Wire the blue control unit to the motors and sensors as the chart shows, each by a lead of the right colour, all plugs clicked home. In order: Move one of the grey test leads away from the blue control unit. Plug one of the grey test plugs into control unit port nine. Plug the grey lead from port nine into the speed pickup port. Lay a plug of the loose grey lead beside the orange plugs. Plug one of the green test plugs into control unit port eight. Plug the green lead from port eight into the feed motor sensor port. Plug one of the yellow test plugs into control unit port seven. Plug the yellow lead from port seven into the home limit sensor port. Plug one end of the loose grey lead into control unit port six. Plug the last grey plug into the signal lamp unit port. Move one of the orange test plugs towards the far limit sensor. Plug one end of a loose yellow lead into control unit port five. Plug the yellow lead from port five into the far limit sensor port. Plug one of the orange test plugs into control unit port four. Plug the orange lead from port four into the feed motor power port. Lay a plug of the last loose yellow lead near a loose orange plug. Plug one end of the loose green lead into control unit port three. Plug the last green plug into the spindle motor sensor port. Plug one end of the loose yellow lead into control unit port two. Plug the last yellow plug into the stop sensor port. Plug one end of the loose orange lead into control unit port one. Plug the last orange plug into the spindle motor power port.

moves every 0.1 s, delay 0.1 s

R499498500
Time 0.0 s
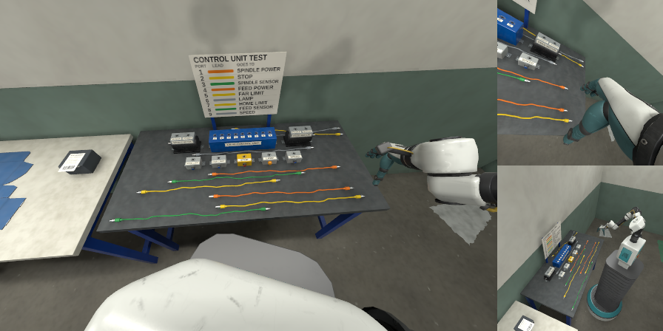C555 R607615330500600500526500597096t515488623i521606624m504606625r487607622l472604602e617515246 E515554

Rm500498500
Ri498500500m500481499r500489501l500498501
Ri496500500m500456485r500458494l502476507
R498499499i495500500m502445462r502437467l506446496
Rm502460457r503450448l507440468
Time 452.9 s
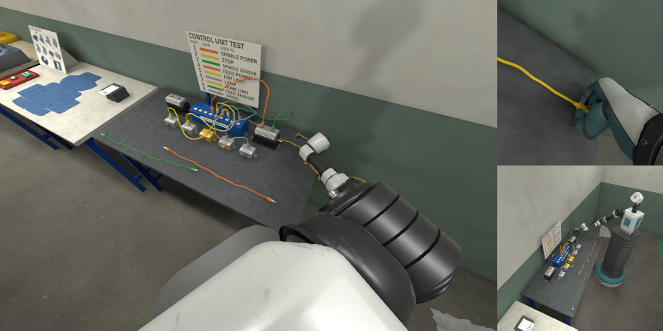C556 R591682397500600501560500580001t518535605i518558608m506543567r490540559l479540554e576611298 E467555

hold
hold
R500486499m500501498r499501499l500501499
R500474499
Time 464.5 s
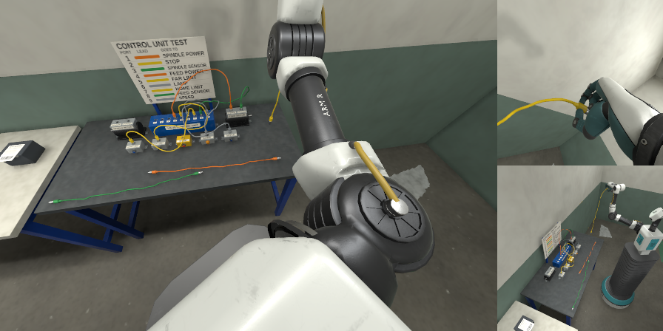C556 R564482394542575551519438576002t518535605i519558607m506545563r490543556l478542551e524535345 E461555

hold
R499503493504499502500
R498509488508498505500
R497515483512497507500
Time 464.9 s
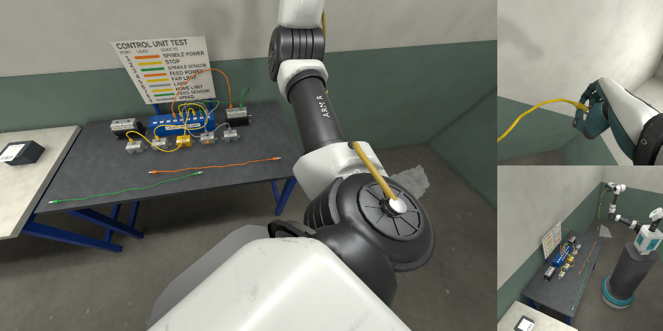C556 R563484392539573556520434572002t518535605i519558607m506545563r490543556l478542551e527540346 E461555

R496517481513496508500
R496516482513496507500
R497513485510497506500
R497506490505498504500
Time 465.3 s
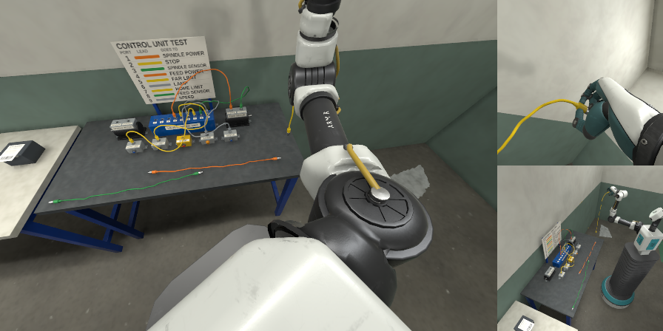C556 R561490387530566569523425561002t518535605i519558607m506545563r490543556l478542551e538552347 E461555

hold
R497497498500499500500
hold
hold
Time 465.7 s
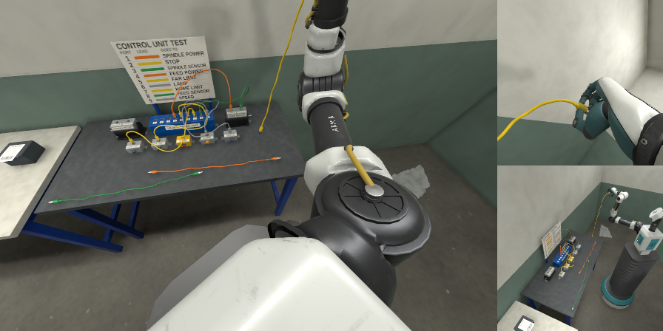C556 R561492386528564571523423560002t518535605i519558607m506545563r490543556l478542551e545556346 E461555

hold
hold
hold
R498497499
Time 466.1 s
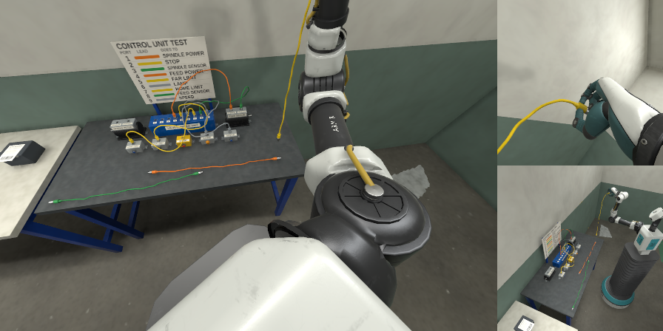C556 R561492386528564571523423560002t518535605i519558607m506545563r490543556l478542551e545556346 E461555

R498497499
hold
hold
hold
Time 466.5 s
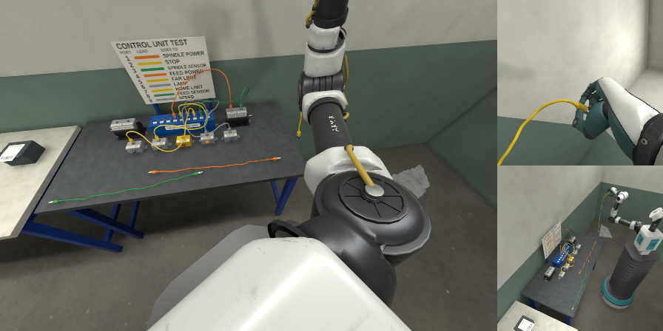C556 R561492386528564571523423560002t518535605i519558607m506545563r490543556l478542551e545556346 E461555

R486498499500498500500
R472498499500496500500
R456497500500494500500
R449497501500492500500
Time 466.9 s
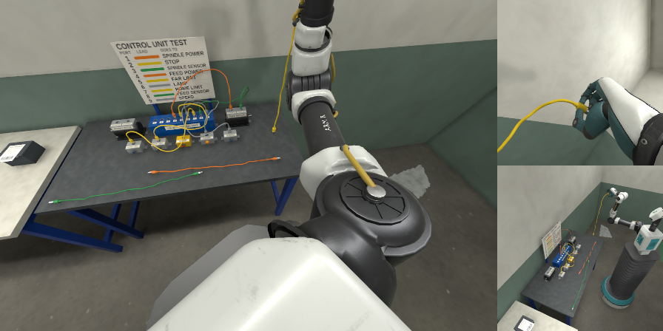C556 R551492387524564573520424561002t518535605i519558607m506545563r490543556l478542551e531555347 E461555

R445498501500491500500
R447498501501492500500
R449498501500492500500
R448498501500491500500
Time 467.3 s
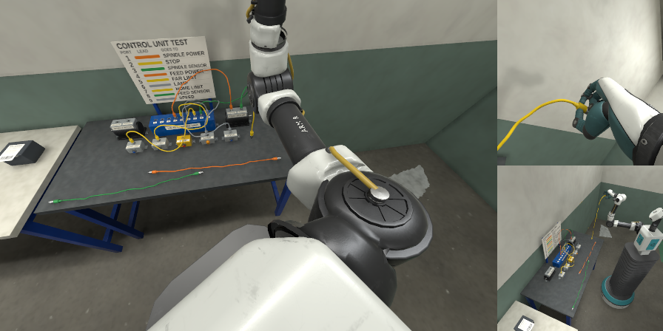C556 R531492388516564575513423563002t518535605i519558607m506545563r490543556l478542551e514555345 E461555

R448498500500491500500
R446498500501491501500
R446498500501491501500
R448498500500491500500
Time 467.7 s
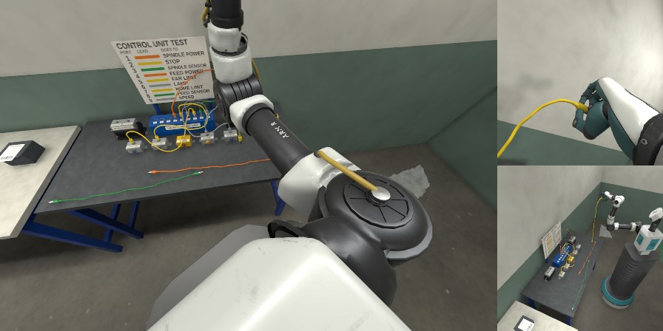C556 R508491390506564577505423564002t518535605i519558607m506545563r490543556l478542551e496555338 E461555

R448498501500491500500
R447498501500491500500
R447499501500491501500
R447498500501491501500
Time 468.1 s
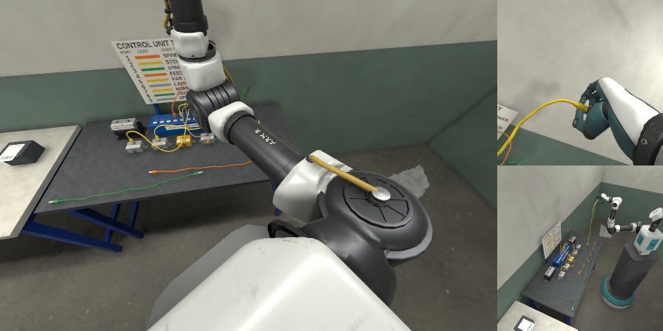C556 R483492391495565576496424564002t518535605i519558607m506545563r490543556l478542551e481555328 E461555

R447498500501491500500
R448498501500492500500
R447498501500491500500
R448499500501491501500
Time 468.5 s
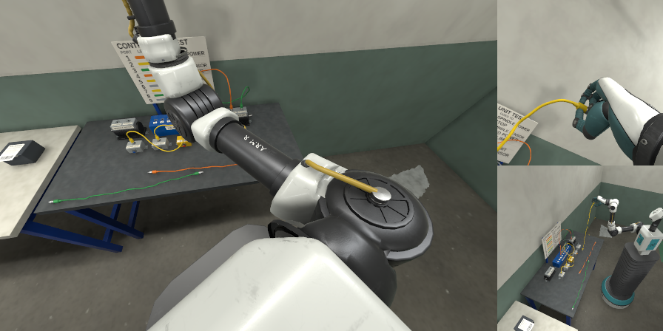C556 R460491393486565575488424563002t518535605i519558607m506545563r490543556l478542551e473554321 E461555

R448499500501491501500
R448498501500491500500
R448498501500491500500
R448498501500491501500
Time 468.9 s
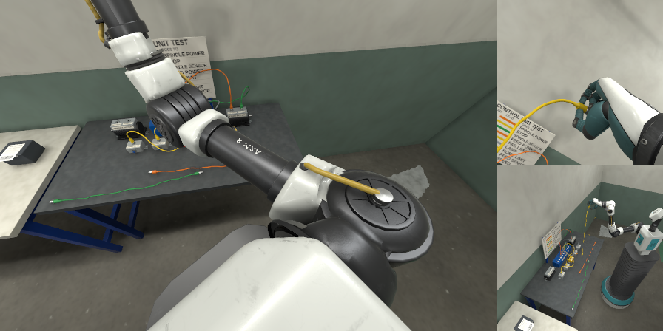C556 R441491394478565573481424562002t518535605i519558607m506545563r490543556l478542551e469552317 E461555

R447499501501491501500
R449498500501492501500
R456498500501493500500
R465497499500494500500
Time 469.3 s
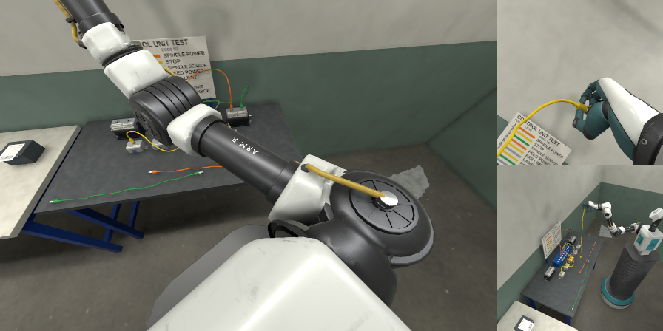C556 R417492396468564570473423558002t518535605i519558607m506545563r490543556l478542551e466545313 E461555

R480498499500496501500
hold
hold
hold
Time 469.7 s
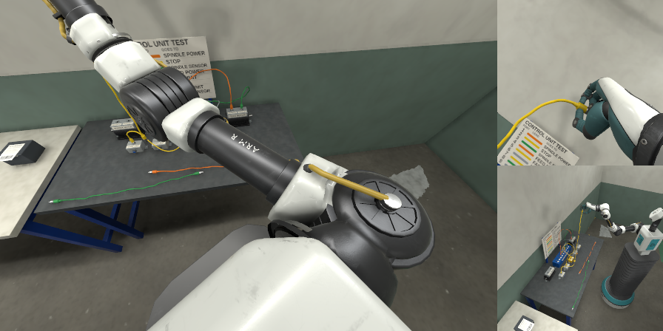C556 R411492396465564568472423558002t518535605i519558607m506545563r490543556l478542551e466543313 E461555

hold
Rt504521490i505478481
hold
hold
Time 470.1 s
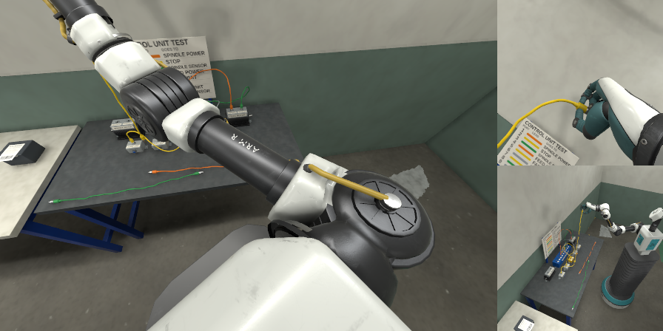C556 R411492396465564569472423557002t518534606i519558607m506545563r490543556l478542551e466543313 E461555

hold
hold
hold
hold
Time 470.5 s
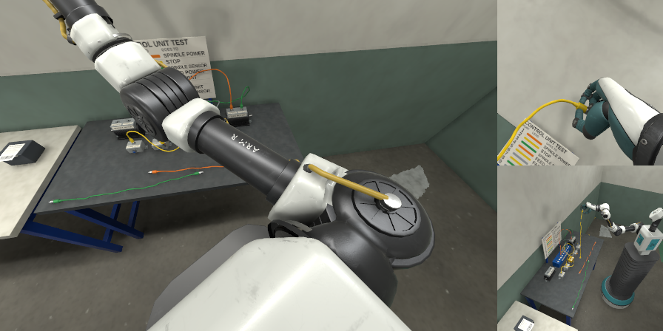C556 R411492396465564569472423557002t518534606i519558607m506545563r490543556l478542551e466543313 E461555

hold
hold
hold
hold
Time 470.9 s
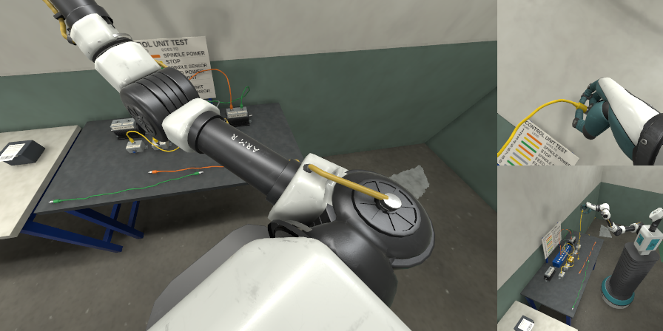C556 R411492396465564569472423557002t518534606i519558607m506545563r490543556l478542551e466543313 E461555

hold
hold
hold
hold
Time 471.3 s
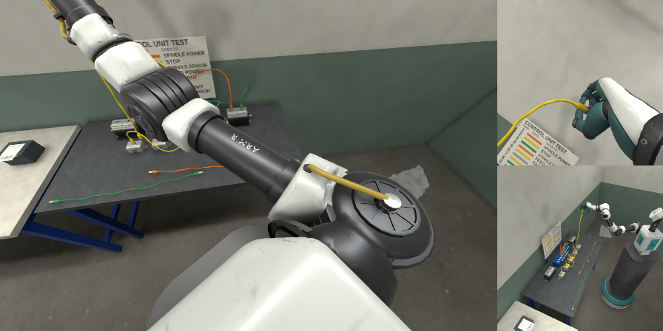C556 R411492396465564569472423557002t518534606i519558607m506545563r490543556l478542551e466543313 E461555

hold
hold
hold
hold
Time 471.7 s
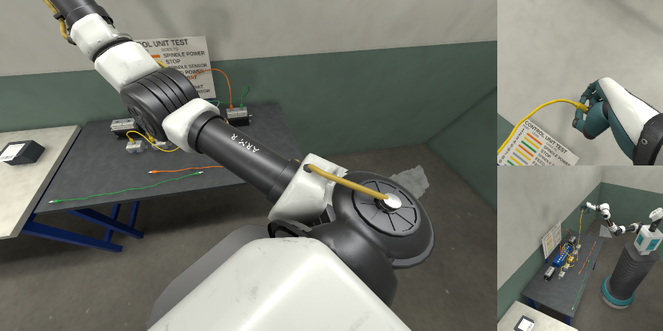C556 R411492396465564569472423557002t518534606i519558607m506545563r490543556l478542551e466543313 E461555

hold
hold
hold
hold
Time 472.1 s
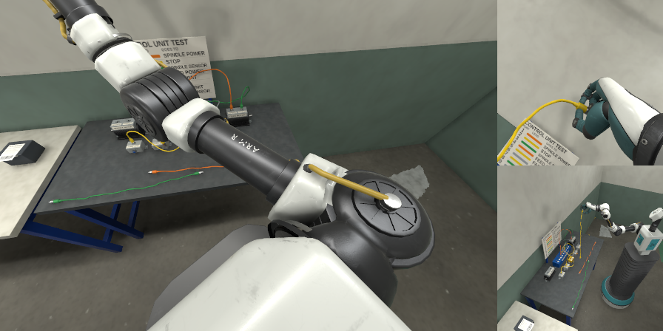C556 R411492396465564569472423557002t518534606i519558607m506545563r490543556l478542551e466543313 E461555

hold
hold
hold
hold
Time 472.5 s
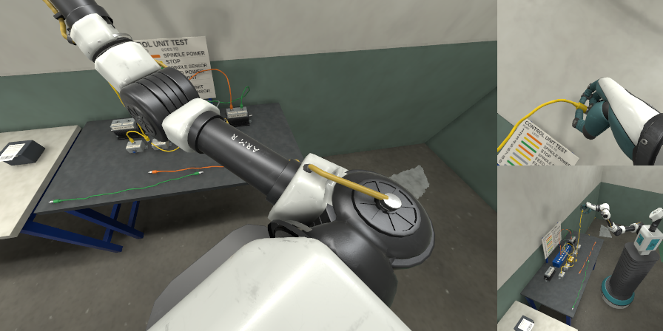C556 R411492396465564569472423557002t518534606i519558607m506545563r490543556l478542551e466543313 E461555

hold
hold
hold
hold
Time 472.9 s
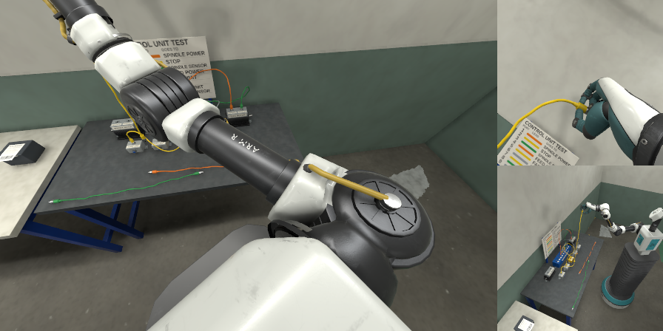C556 R411492396465564569472423557002t518534606i519558607m506545563r490543556l478542551e466543313 E461555

hold
hold
hold
hold
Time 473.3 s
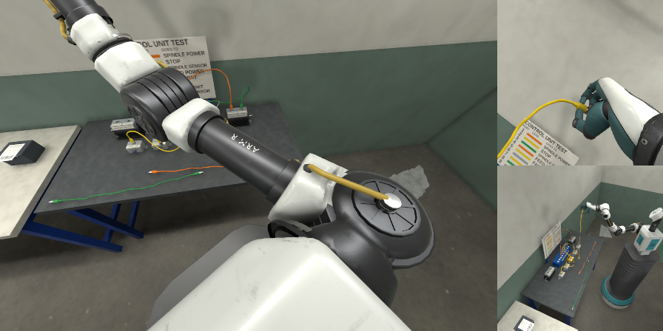C556 R411492396465564569472423557002t518534606i519558607m506545563r490543556l478542551e466543313 E461555

hold
hold
hold
hold
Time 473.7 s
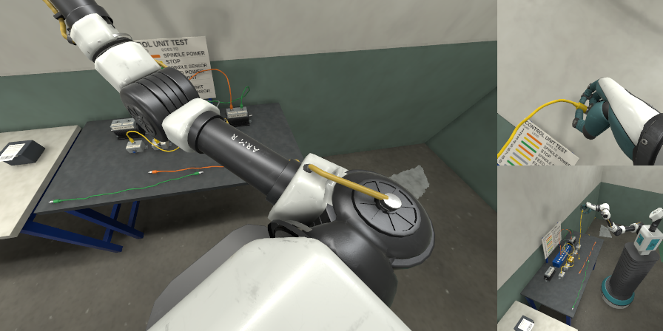C556 R411492396465564569472423557002t518534606i519558607m506545563r490543556l478542551e466543313 E461555

R501499498
R508508499499501499500
R518519500497501499500
R527530501495502498500
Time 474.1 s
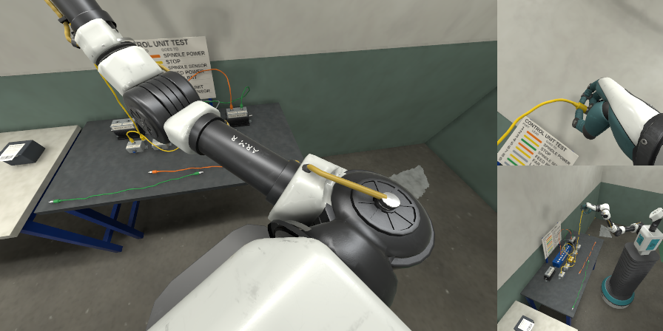C556 R415496396466566568472425559002t518534606i519558607m506545563r490543556l478542551e467547313 E461555

R534537502494502498500
R536540502494502498500
R536540502494502498500
R535539502494502497500
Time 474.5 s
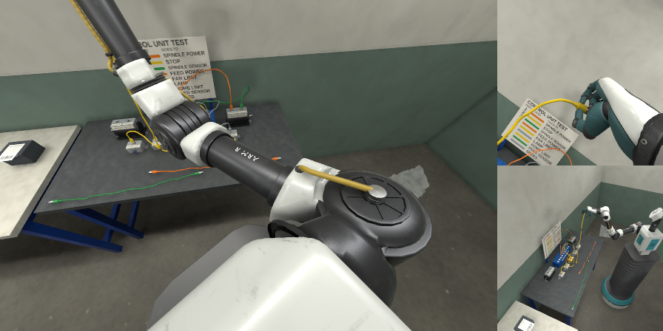C556 R428511397470571564472430565002t518534606i519558607m506545563r490543556l478542551e469559315 E461555

R535540502494502497500
R535539502494502498500
R536540502493502498500
R536540502493503498500
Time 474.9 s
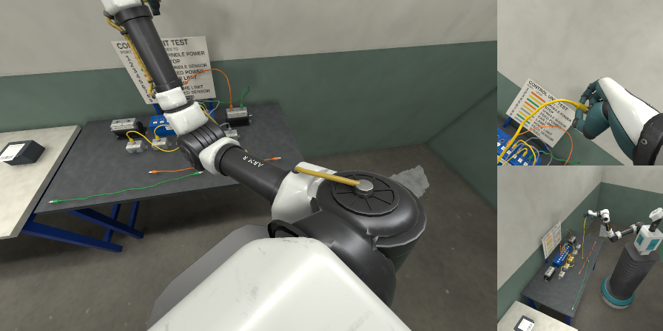C556 R445531399474578557472437573002t518534606i519558607m506545563r490543556l478542551e478578319 E461555

R536540503494503497500
R535539503494502497500
R536540502494502498500
R536540502494502498500
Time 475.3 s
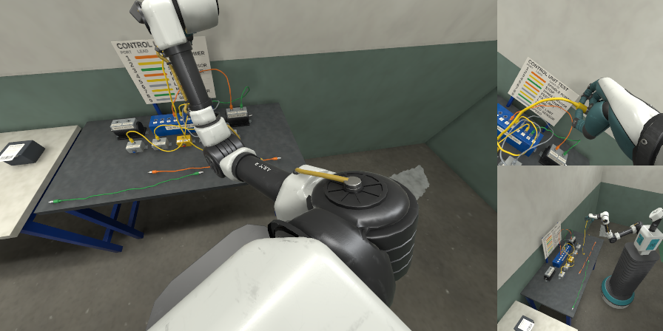C556 R460549400478583551472445579003t518534606i519558607m506545563r490543556l478542551e490591321 E461555

R536541502493502498500
R535539503493502498500
R536540503494502498500
R536540503494502498500
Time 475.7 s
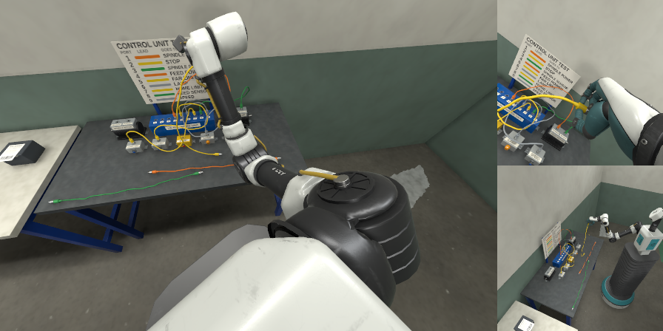C556 R474565401482588544473452584003t518534606i519558607m506545563r490543556l478542551e505600323 E461555

R535539502494502498500
R535539502494503497500
R536540502494503497500
R535539503494502498500
